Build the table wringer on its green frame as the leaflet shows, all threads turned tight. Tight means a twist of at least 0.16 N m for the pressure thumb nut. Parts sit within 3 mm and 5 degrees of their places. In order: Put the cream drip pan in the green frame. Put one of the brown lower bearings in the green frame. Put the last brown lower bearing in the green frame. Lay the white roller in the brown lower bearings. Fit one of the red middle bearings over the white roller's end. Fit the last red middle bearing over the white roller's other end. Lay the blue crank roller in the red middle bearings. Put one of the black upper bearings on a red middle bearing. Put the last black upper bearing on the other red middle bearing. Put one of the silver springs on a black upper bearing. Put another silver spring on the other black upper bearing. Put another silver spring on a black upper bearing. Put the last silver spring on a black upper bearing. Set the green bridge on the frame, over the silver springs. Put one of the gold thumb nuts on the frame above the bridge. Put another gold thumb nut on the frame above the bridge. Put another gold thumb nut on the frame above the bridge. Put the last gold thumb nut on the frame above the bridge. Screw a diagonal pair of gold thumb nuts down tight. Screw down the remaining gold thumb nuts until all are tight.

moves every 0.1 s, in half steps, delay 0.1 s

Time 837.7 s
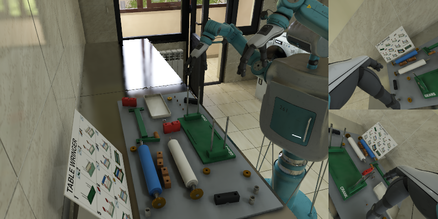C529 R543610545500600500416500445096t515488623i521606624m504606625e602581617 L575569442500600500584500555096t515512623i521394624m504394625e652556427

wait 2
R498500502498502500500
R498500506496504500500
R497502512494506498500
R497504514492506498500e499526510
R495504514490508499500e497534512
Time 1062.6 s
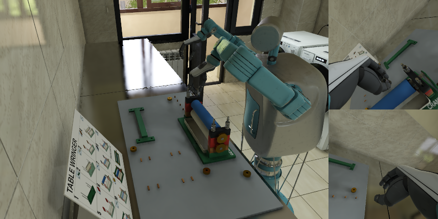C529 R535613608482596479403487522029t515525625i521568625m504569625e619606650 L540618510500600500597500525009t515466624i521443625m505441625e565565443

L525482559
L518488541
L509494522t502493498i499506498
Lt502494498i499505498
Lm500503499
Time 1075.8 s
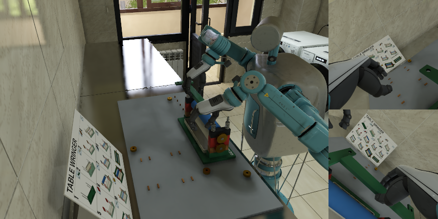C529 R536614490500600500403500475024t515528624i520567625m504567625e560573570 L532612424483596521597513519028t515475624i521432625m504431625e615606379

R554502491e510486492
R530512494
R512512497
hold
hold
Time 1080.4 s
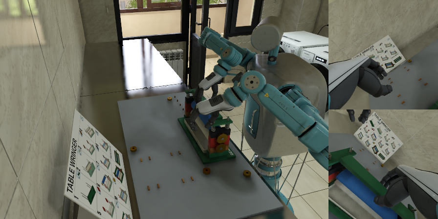C529 R547626488499600502403500474035t515522624i521571625m504572625e559575567 L532612424483596521597513519029t515475624i521431625m504431625e615606379

Lt500528500i495470499m502523465
Lt501528498i495475497m501515462
Lt501520497i497484497m501505471
Lm501501485
Lm501501493
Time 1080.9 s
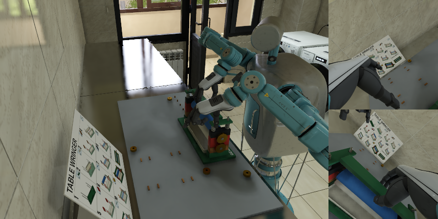C529 R547626488499600502403500474035t515522625i521572625m504572625e559575567 L532612424483596521597513519069t515510624i515395624m506456579e615606379

hold
R500492502 L494504504t500496501i500504501
R500470502 L481512513t500490501i500510501
R499456512 L461524524500502500500t500488501i500513501
R496456534 L444534535498508498500t500488500
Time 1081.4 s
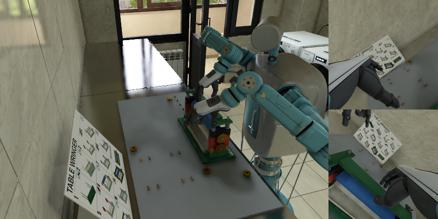C529 R547622489499600502403500474035t515522625i521572625m504572625e560574567 L529614426483596521597513518059t515505624i515404626m507457575e613605380

R493468560498502500500e509482560 L430542542494512496500t500489500i500509499
R492486584496506500500e506494586 L422546548492514494500t500488500i500510500e429468520
R491500603494510500500e505508602 L420546550492516494500t500487500i500511500e425470528
R489506609494512500500e510516610 L420546548492516496500t500499500i500502500e424476534
R490506611494514502500 L420550548492516496500t500497500i500504500m500500499
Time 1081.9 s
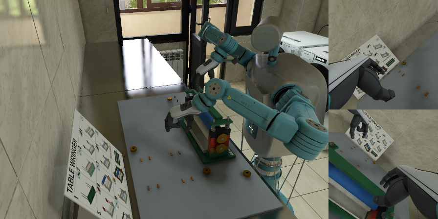C529 R545617509498600498402498479035t515522625i521572625m504572625e562572586 L510626437490598517599509506033t515487625i516420626m507457575e597598385

R489506609494514502500 L420548548492516496500i500504500
R489506609492514502500 L420548550492514496500
R490506611492512502500 L420548550492514498500t500496500i500503500
R490506611494512502500 L420548550492516498500t500499500
R489506609494514502500e565538597 L420548548492516498500t500495499i500506499e425506570
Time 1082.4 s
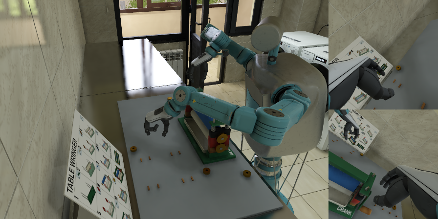C529 R542618535495600491401495490035t515522625i521572625m504572625e570580615 L491638449495599511600505493030t515485625i516424626m507457574e576596397

R489506609494514502500e575540590 L420550548492516498500t500498500i499500500e430510576
R489506609494514502500e580546584 L422550548490516499500
R489506609494514502500 L428554546490514499500
R490506611494514504500 L436556539492514498500i500499500
R492506611494512504500 L451556528494510500500
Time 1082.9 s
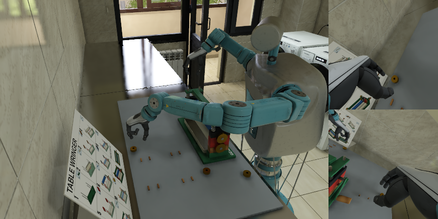C529 R539620567491599486400492504035t515522625i521572625m504572625e590592639 L470653463500600502597501477026t515482625i515425626m507457574e558601418

R491506609492512504500 L473546517496506500500
R491506609492514504500 L488532507
R491510609494514504500 L496516500
R491514605494514504500
R491524595496512504500
